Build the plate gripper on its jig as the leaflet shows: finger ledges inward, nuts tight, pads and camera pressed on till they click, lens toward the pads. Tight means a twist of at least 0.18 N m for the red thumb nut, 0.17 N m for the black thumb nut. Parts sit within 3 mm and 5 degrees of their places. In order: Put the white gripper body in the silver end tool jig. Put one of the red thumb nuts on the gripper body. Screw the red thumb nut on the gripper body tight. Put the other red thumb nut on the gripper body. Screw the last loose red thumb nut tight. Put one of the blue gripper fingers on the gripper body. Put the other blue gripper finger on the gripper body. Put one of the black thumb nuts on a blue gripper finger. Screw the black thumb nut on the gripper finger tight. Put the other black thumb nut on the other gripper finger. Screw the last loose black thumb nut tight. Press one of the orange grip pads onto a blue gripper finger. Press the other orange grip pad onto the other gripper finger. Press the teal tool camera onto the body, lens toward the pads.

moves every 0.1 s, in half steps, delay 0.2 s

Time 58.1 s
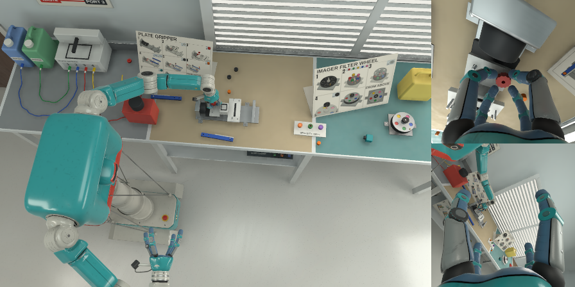C571 R433822276499508600593463504126t500427623i572500623m500572623r428500623e382870220 L467940459507600500409507540029t500522623i522500623m500479622r478500623e392878458

hold
L500498500m500497501
Lt500496500i496500500m500502501r504500500
L500498500500506500500t500495500m500503501r505500500
L500498500502514499500t500495500i495500500m500504500r505500500
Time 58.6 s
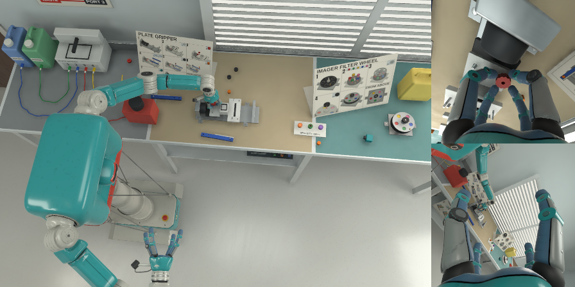C571 R433822276499508600593463504126t500427623i572500623m500572623r428500623e382870220 L467940459507600500408507539027t500521623i521500623m500480623r479500623e392878458

L500496500503530500500t500499500i495500500m500506500r506500500
L498496501504552499500i497500500m500506500r501500500
L498498501506580498500t500494497i494500497m500506497r507500496
L498498501507602500500t500487494i485500492m500514491r516500491
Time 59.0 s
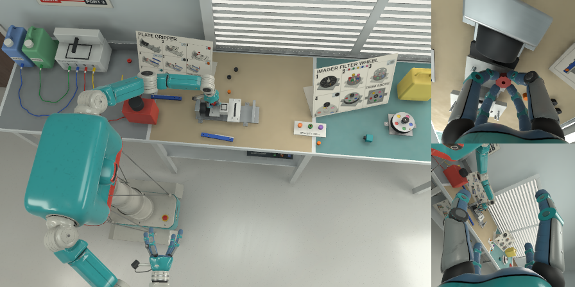C571 R433822276499508600593463504126t500427623i572500623m500572623r428500623e382870221 L467940459507600500420506560023t500519624i518500624m500483624r482500624e392877459

L500498500507610500500t500483492i479500488m500521487r522500488e504488505
L500496500509614498500t500487494i484500492m500517491r518500491
L500496500509614498500r517500491
L500496500509614498500i484500492
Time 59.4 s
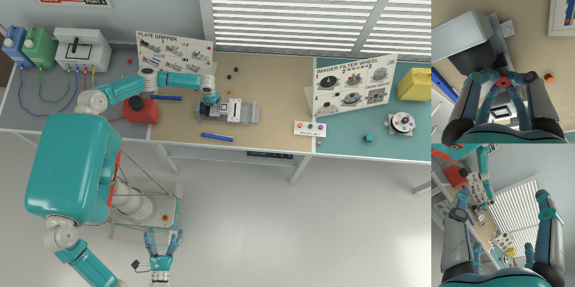C571 R433822276499508600593463504126t500427623i572500623m500572623r428500623e382870221 L467940459507600499487502599020t500517623i517500623m500484623r484500623e392874461

L500496500509614498500t500486493i481500490m500519490r519500490
L500496500509614498500t500484492i479500488m500521488r521500488
L500496500509616498500t500483490i477500486m500523486r523500486
L500496500509616498500
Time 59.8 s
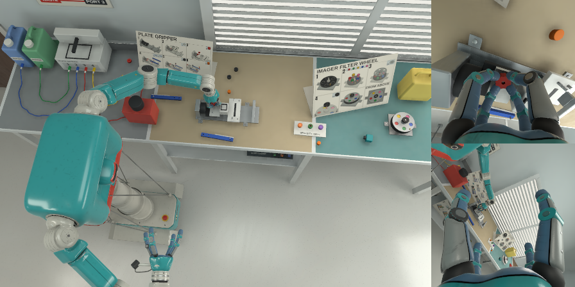C571 R433822276499508600593463504126t500427623i572500623m500572623r428500623e382870221 L467940459507600499566496575019t500517623i517500623m500484623r484500623e393870463

L500494500509614498500e502492503
L502494499509614498500m500522487
L502494499509614498500
L502494499508614497500
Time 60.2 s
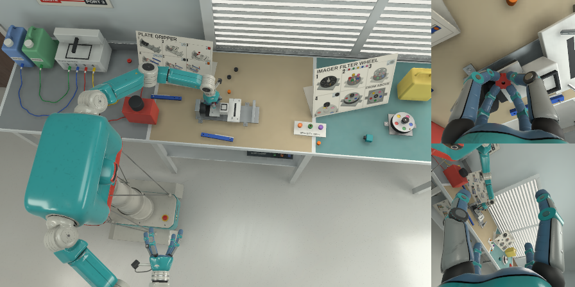C571 R433822276499508600593464504126t500427623i572500623m500572623r428500623e382870221 L467941459506600499600494499019t500517623i517500623m500484622r484500623e394868464

L502494499508614497500
L502494499509616498500
L502494499509616498500
L502494499509616498500
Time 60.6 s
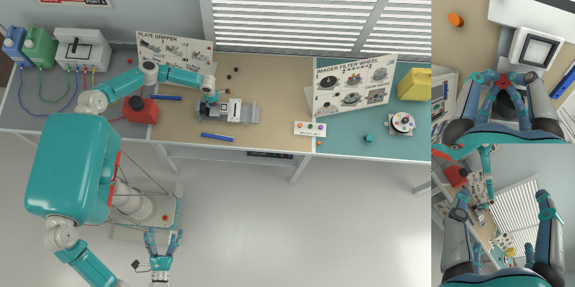C571 R433822276499508600593463504126t500427623i572500623m500572623r428500623e382870221 L467941459506600499565496424019t500517623i517500623m500484622r484500622e395865465

L502494499508616497500e502496503
L502494499506616498500
L502494499509614498500
L500494497509614498500
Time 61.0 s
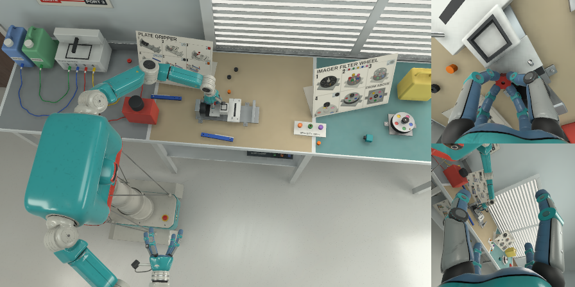C571 R433822276499508600593464504126t500427623i572500623m500572623r428500623e382870221 L467941459506600499484500401019t500517623i517500623m500484622r484500622e395864465

L500494497508614497500
L500494497506612498500
L500494497506592498500
L500494497504568499500
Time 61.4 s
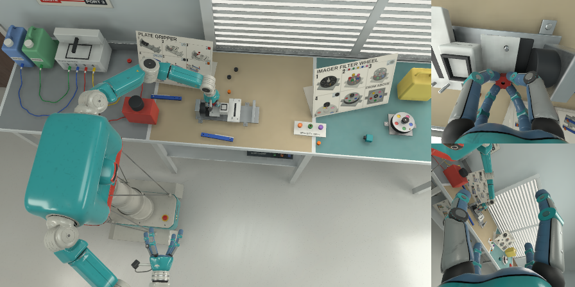C571 R433822276499508600593464504126t500427623i572500623m500572623r428500623e382870221 L467941459506600500416505446019t500517623i517500623m500484623r484500622e396862466

L500494497502538499500
L500494497502514499500
hold
Lt500483491i477501486r522501488
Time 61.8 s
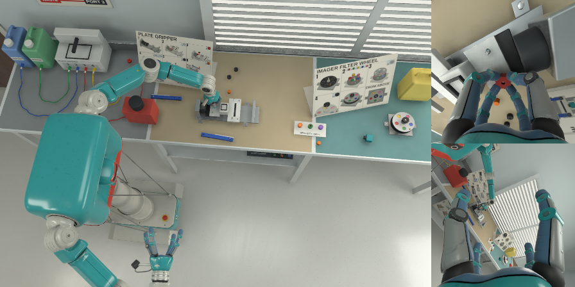C571 R433822276499508600593464504126t500427623i572500623m500572623r428500623e382870221 L467941459506600500403506477019t500517623i517500623m500484623r484500622e396861466

L500494497499498498500t500487494i482501490m500518490r517501491
L500492497499492498500t500496498i494500497m500506497r506500497
L500488497497484500500t500501500i501500500m500499500r499500500
L499484498497468500500t500502500i502500500m500498500r499500500
L499482498496448498500t500503500i503500500m500497500r498500500
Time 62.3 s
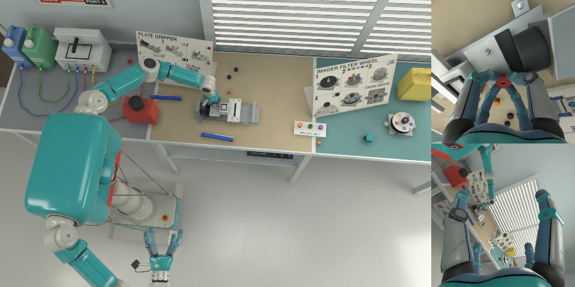C571 R433822276499508600593464504126t500427623i572500623m500572623r428500623e382870221 L467940459506600500404506473021t500518623i517500623m500483623r483500623e396861466

L497488500494422499500t500502499i503500500e496508501
L497496502491398502500i503500500m500496500r497500500
L497500502491388502500t500501500
L498498501493386500500i502500500r498500500
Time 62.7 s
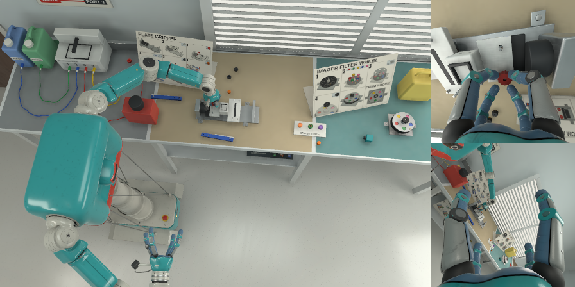C571 R433822276499508600593463504126t500427623i572500623m500572623r428500623e382870221 L467938459507600500427505432027t500521623i520500623m500481623r481500623e395862467

L497498500493384500500
L497498500490386500500r499500500
L498498501490384500500
L498498501491384502500
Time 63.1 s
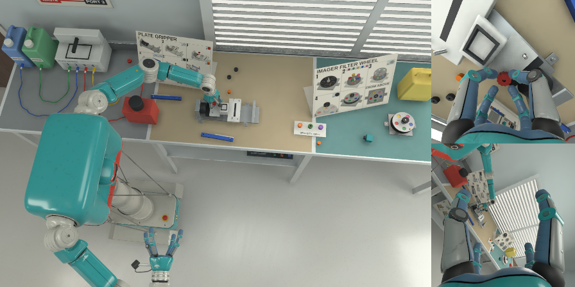C571 R433822276499508600593464504126t500427623i572500623m500572623r428500623e382870221 L467938459506600500503500400030t500522623i522500623m500478623r478500623e395863466

L497496500493386500500e496516495
L497496500493386500500
L498498501493386500500
L498498501490384500500
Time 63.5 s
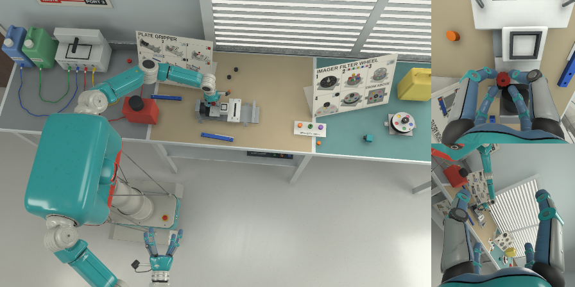C571 R433822276499508600593464504126t500427623i572500623m500572623r428500623e382870221 L467938459507600499577494437030t500522623i522500623m500478623r478500623e394866465

L499498498490384500500
L499496498491386502500
L498498501493386500500
L498498501493384500500
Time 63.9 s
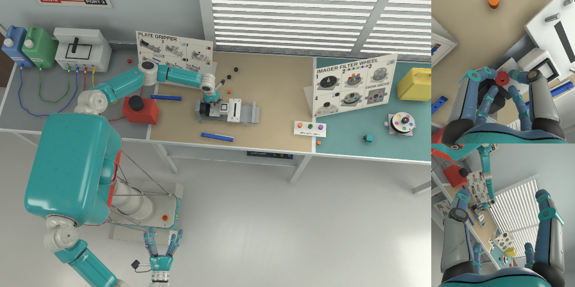C571 R433822276499508600593464504126t500427623i572500623m500572623r428500623e382870221 L467938459507600498598494518030t500522623i522500623m500478623r478500623e394868465

L497498500491386502500e494520492
L497496500491384502500
L497498500493384500500
L500496500493386500500
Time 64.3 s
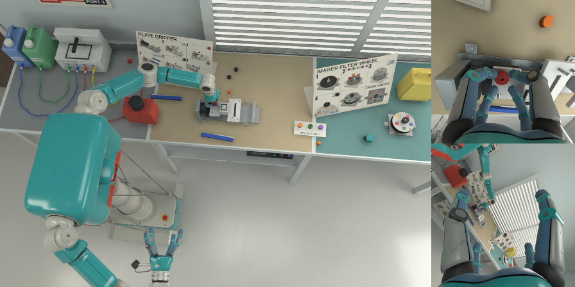C571 R433822276499508600593464504126t500427623i572500623m500572623r428500623e382870221 L467938459507600499550498586030t500522623i522500623m500478623r478500623e392871463

L498498501490386500500
L498498501490386500500
L497500500493386500500
L499502498493388500500e498522481
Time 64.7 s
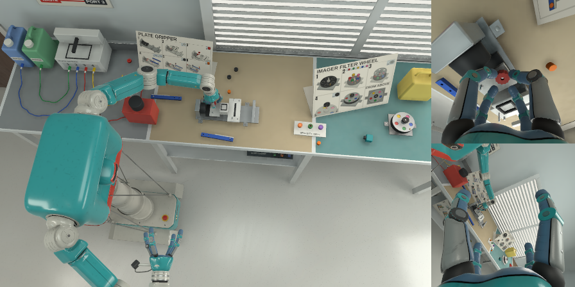C571 R433822276499508600593464504126t500427623i572500623m500572623r428500623e382870221 L467938459508600499467503594030t500522623i522500623m500478623r478500623e392874462

L499506498493410500500
L498510501496436501500
L498506501498466501500
hold
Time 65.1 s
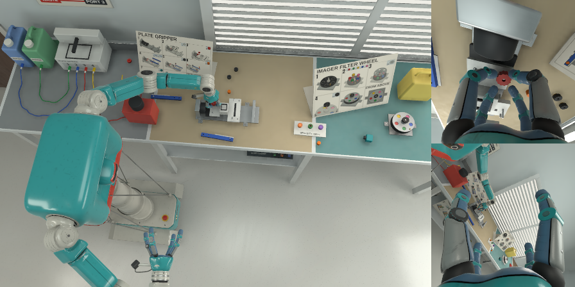C571 R433822276499508600593464504126t500427623i572500623m500572623r428500623e382870221 L467939459507600500413507548030t500522623i522500623m500478623r478500623e392878458

Lm500497501
hold
L500498500t500496500i497500500m500502501r504500500
L500498500500506500500t500495500i496500500m500503501r505500500
L500498500500514500500t500495500i496500500m500504500
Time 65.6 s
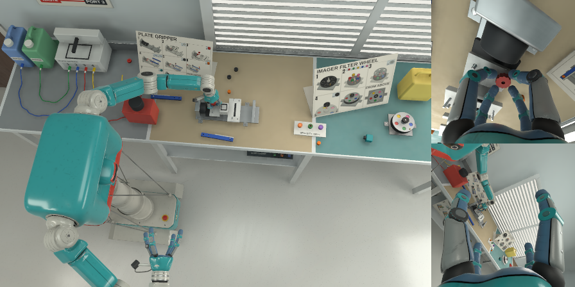C571 R433822276499508600593463504126t500427623i572500623m500572623r428500623e382870221 L467940459507600500408506540028t500522623i522500623m500480622r478500623e392878458

L500498500502530499500t500501500i496500500m500505500r505500500
L500498500504550499500t500501500i496500500m500501500r503500500
L498498501507578500500t500498499i499500500r501500499
L498498501507602500500t500491496i491500496m500510495r510500495
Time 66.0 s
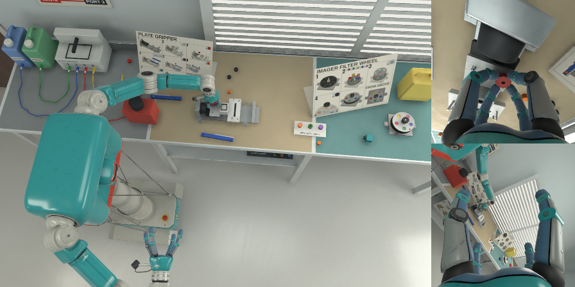C571 R433822276499508600593463504126t500427623i572500623m500572623r428500623e382870221 L467940459507600500416506555023t500519624i518500623m500483624r482500624e392877459

L498498501507612500500t500485493i483500491m500519490r518500490
L498496501509616498500t500487494i483500491
L498496501509616498500m500517491
L500496500509616498500
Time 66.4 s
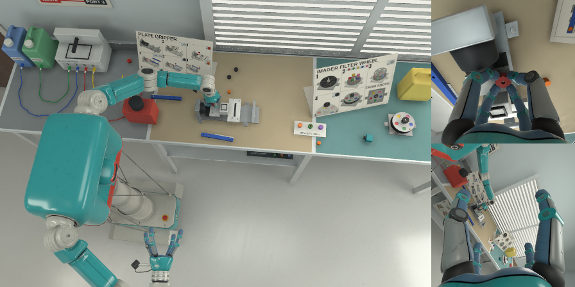C571 R433822276499508600593464504126t500427623i572500623m500572623r428500623e382870221 L467941459507600499476502597020t500517623i517500623m500484623r484500623e392873462

L500496500509614498500t500487494i483500491m500518490r517500491e504492505
L500496500509616498500t500485493i480500489m500520489r519500489
L500496500509614498500t500484491i478500487m500522487r521500487
L501496502509614498500t500483491i477500487m500523487r522500487
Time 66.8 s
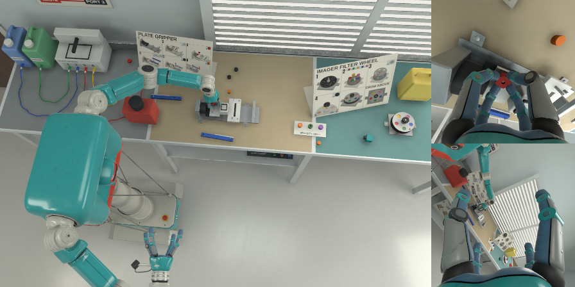C571 R433822276499508600593463504126t500427623i572500623m500572623r428500623e382870221 L467941459507600499559497581019t500517623i517500622m500484622r484500623e393871463

L501494502509616498500
L501494502509616498500
L503496500509616498500
L502496499508612497500
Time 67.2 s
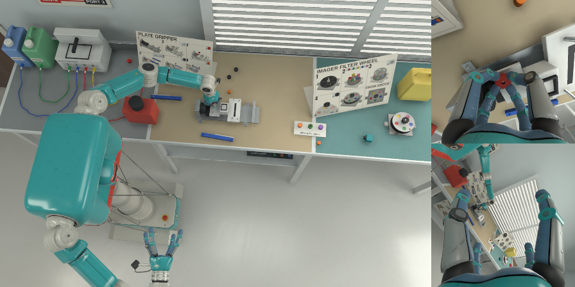C571 R433822276499508600593463504126t500427623i572500623m500572623r428500623e382870221 L467941459506600499600494508019t500517623i517500622m500484622r484500622e394868464

L502494499506602498500
L502494499506590498500
L502496499506574498500
L502494499503564498500e502502499
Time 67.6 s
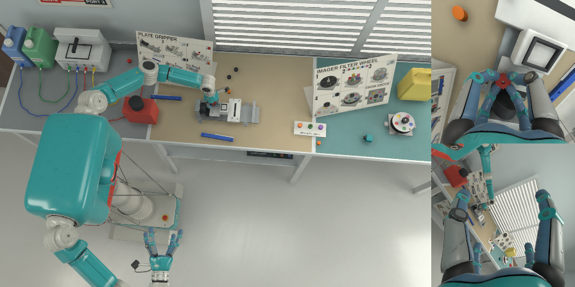C571 R433822276499508600593463504126t500427623i572500623m500572623r428500623e382870221 L467941459506600499576495435019t500517623i517500623m500484622r484500622e395865465

L502494499503558498500
L502496499503554498500
L502494499503542498500
L503494498502528499500i477500485r521500488
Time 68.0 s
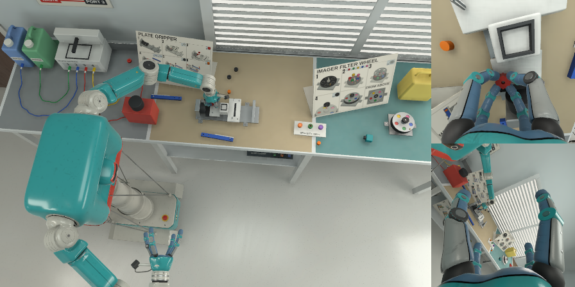C571 R433822276499508600593463504126t500427623i572500623m500572623r428500623e382870221 L467941459506600499538497407019t500517623i517500623m500484622r484500622e395865465

L500498500500498500500
hold
hold
hold
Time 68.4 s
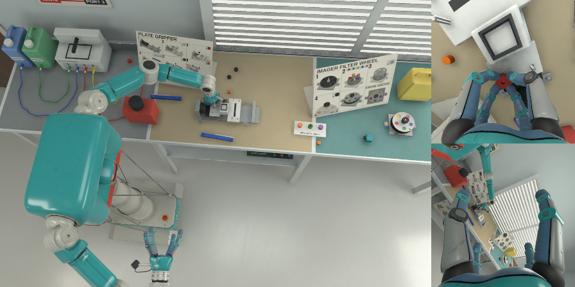C571 R433822276499508600593463504126t500427623i572500623m500572623r428500623e382870221 L467941459506600499528498404019t500517623i517500623m500484622r484500622e395865465

hold
L497496500502528499500
L497496500504554499500
L500498500503542498500
hold
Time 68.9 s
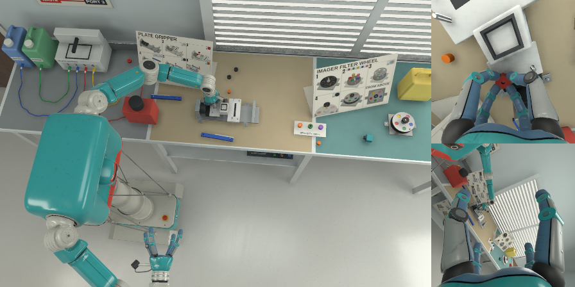C571 R433822276499508600593464504126t500427623i572500623m500572623r428500623e382870221 L467941459506600499515499401019t500517623i517500623m500484623r484500622e395864465

L497496500500504500500
hold
Lt500483490i476501485m501523486r520501489
Lm501523486
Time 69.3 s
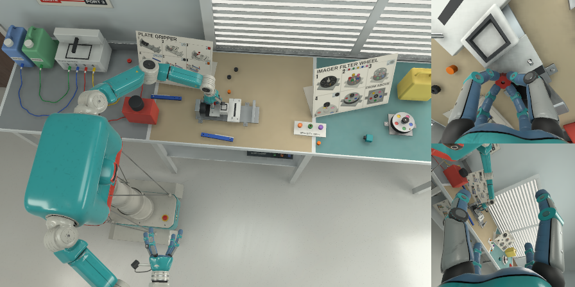C571 R433822276499508600593464504126t500427623i572500623m500572623r428500623e382870221 L467941459506600500503499400019t500517623i517500623m500484623r484500622e395864465

Lm501523487
Lm501523487
Lt500491496i487500494m501512495r511500496
Lt500500501i499500500m500501500r501500500
Lt500502500i501500500m500499500r499500500
Lt500502499i502500499m500498499r498500499
L500498500t500503499i503500499m500497499r497500499
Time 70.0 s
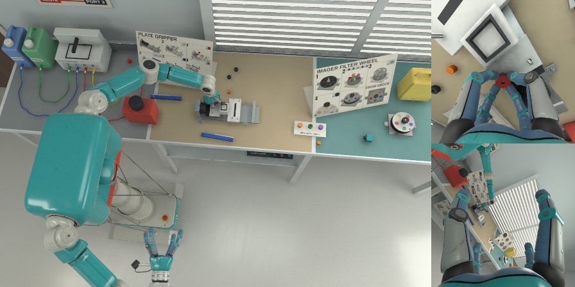C571 R433822276499508600593463504126t500427623i572500623m500572623r428500623e382870221 L467941459506600500503500400023t500519624i519500624m500483623r483500623e395864466

L500498500r497500500
hold
Lr497500500
Li503500501r497500501
Li504500501r496500501
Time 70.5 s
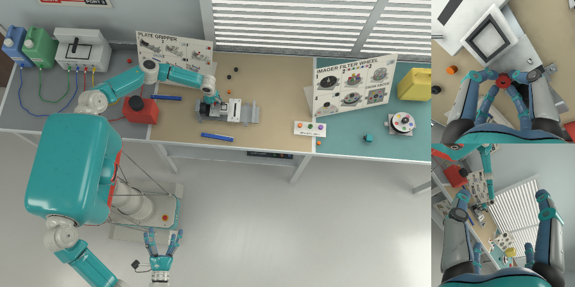C571 R433822276499508600593464504126t500427623i572500623m500572623r428500623e382870221 L467941459506600500502499400029t500522623i519500622m500480622r482500622e395864465

hold
L497496500i505500501r496500501
L500484500r495500501
L502466503i505500501
L512448509500498497500r498500501
L522434519i499500500m500499500
L535416526498496494500
